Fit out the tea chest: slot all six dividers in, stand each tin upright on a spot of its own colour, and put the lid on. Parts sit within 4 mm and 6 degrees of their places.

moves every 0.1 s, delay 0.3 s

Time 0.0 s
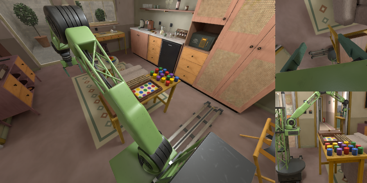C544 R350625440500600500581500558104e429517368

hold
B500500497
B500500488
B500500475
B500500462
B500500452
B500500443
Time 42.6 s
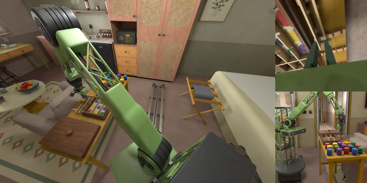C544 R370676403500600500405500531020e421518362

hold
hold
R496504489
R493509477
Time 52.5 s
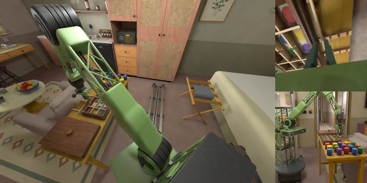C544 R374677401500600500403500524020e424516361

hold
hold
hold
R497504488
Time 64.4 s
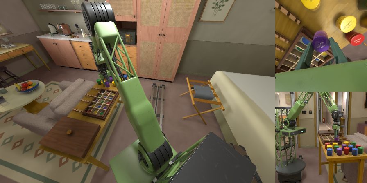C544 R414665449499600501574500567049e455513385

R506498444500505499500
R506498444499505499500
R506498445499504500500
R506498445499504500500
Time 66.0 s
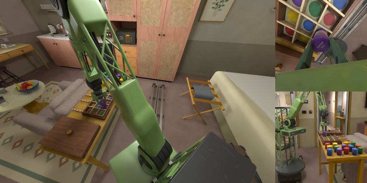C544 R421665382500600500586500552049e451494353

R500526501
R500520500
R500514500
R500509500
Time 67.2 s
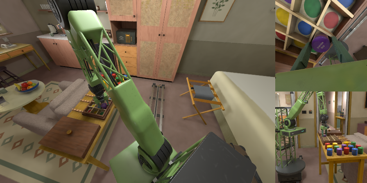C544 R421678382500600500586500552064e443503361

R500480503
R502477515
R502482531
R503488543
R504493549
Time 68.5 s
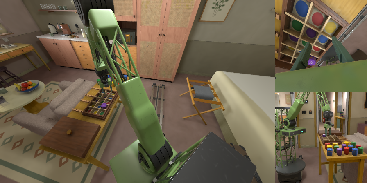C544 R424666421500600500586500552064e458503374

R504502551
R504503551
R504504551
R504506548
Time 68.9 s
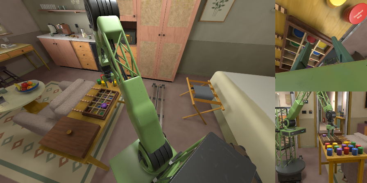C544 R426666441500600500586500552064e461510385

R503509535
R502511521
R500508509
R499504503
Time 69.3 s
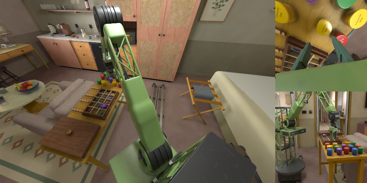C544 R428668465500600500586500552064e463519396

hold
R500501499
hold
R500500500
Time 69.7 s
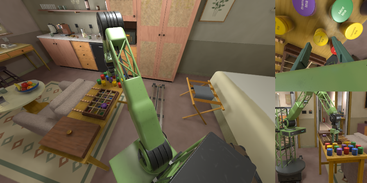C544 R428671471500600500586500552064e463523401

R500502500
R500513500
R500523500
R499521500
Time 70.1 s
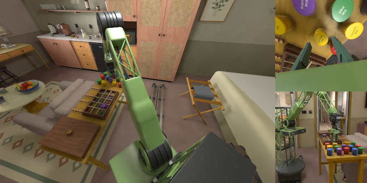C544 R428672471500600500586500552064e463523401

R499511500500500500460
R500503500500500500460
R500501501500500500460
R500499500500500500460
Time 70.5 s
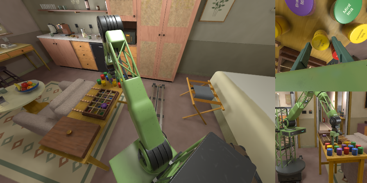C544 R428679471500600500586500552064e462527403

R500499500500500500490
R500499500500500500490
R500500500500500500490
hold
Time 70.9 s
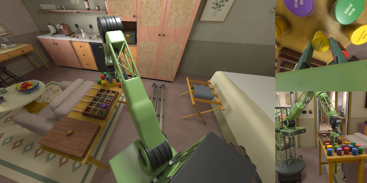C544 R428680471500600500586500552050e461528404

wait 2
R499489497
R498478491
R494471475
R490474460
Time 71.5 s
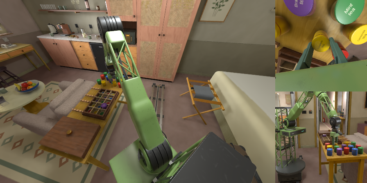C544 R428679471500600500586500552049e461528404

R487477451
R486482448
R486488446
R486493445
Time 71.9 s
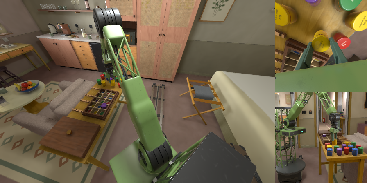C544 R426671463500600500586500552049e461518394

R486495445
R486495445
R485495445
R485495445
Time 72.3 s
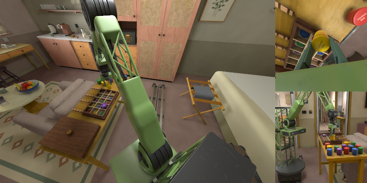C544 R420663438500600501586500552049e458507380

R485495445
R486495445
R486495445
R486496445
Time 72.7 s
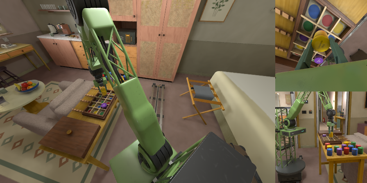C544 R414662417500600501586500552049e453500366

R485497445
R486499447
R489504458
R493507471
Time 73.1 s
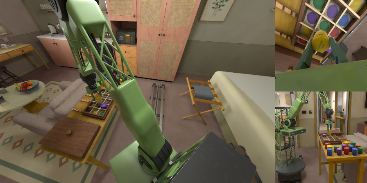C544 R408660393500600501586500552049e448495351

R496507486
R499503496
R500501500
hold
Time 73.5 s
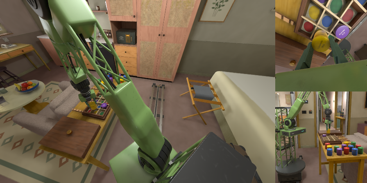C544 R402661372500600501586500552049e443493341

hold
hold
R501510499
R501521499
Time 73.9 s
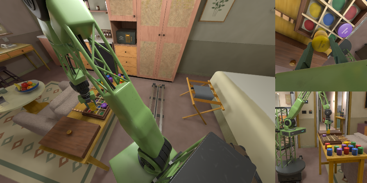C544 R402662371500600500586500552049e442494341

R500531500
R500532500
R500525500
R500514500
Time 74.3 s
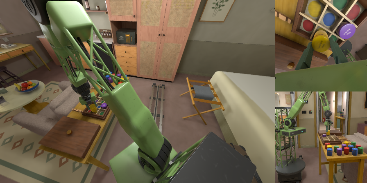C544 R402666370500600500586500552049e439496344

R500505500
R500502500500500500515
hold
R500501500
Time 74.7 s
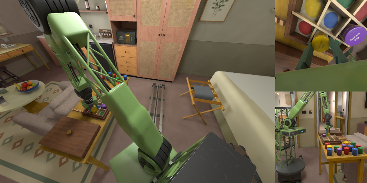C544 R402677370500600500586500552049e431504349

hold
hold
hold
R500490500
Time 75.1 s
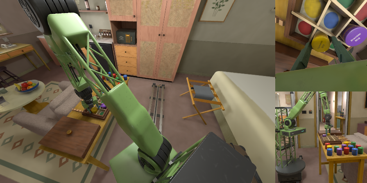C544 R402678370500600500586500552064e431504349

R502480502
R508477515
R514483531
R519489542
R522492546
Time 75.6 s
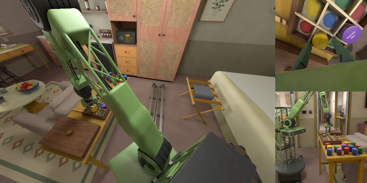C544 R402673371500600500586500552064e434501347

R522496548
R523497548
R523497548
R523497549
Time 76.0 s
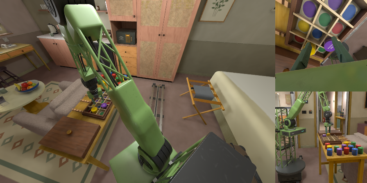C544 R411667389500600500586500552064e444499355

R523498549
R523499548
R523500548
R522501548
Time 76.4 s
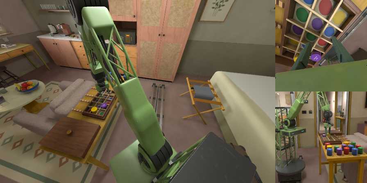C544 R421666410500600500586500552064e454500366

R522501548
R523502548
R523503548
R522503548
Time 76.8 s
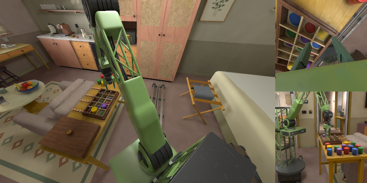C544 R430666429500600500586500552064e462504378

R522504548
R522506545
R516508534
R509510520
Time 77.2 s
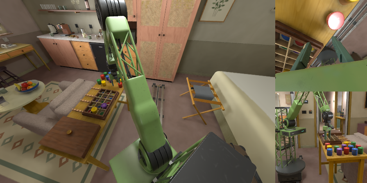C544 R441667452500600500586500552064e469510389

R503508509
R502505503
hold
hold
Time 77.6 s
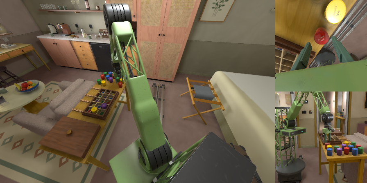C544 R447671465500600500586500552064e474516398

hold
R499513500
R499524500
R499522500
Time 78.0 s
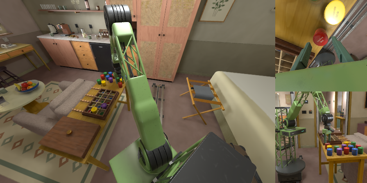C544 R447672465500600500586500552064e474517399

R500510500500500500460
R500503500500500500460
R500501500500500500460
R500499500501500500460
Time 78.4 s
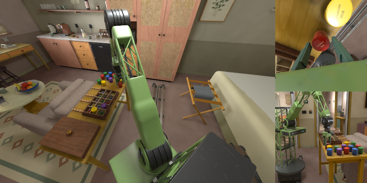C544 R447679465500600500586500552064e472521403

R500499500500500500490
R500499500500500500490
R500499500500500500490
R500500500
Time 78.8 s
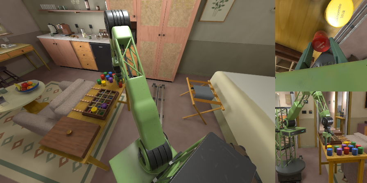C544 R447680465500600500586500552049e472522403

hold
hold
hold
R499489498
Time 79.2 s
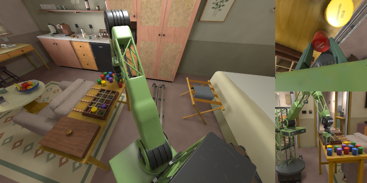C544 R447679465500600500586500552049e472522403

R496479494
R487474480
R478476468
R473477460
R473481458
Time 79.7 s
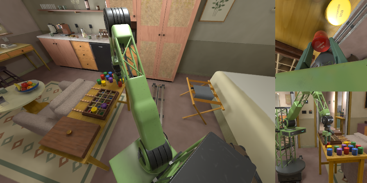C544 R446675464500600500586500552049e472519401

R471488456
R470493454
R470496454
R470496455
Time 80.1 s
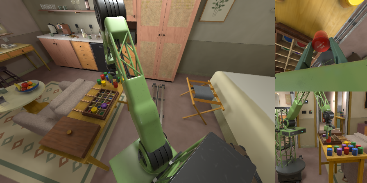C544 R437666451500600501586500552049e467509387

R470496455
R470496455
R470496455
R470496454
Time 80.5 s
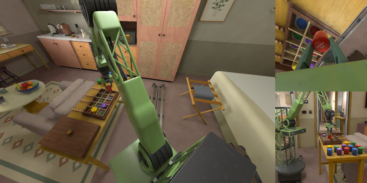C544 R424663431500600501586499552049e459504375

R470496455
R470496455
R470496455
R470496455
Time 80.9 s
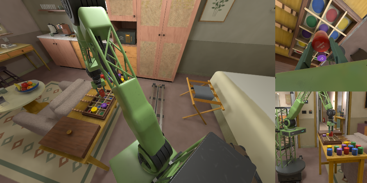C544 R411662411500600501586499552049e450500363

R471496455
R472498457
R478503468
R486508480
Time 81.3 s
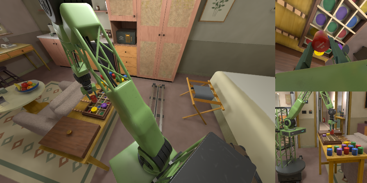C544 R397660389500600501586499552049e442497350

R494507491
R499504497
hold
hold
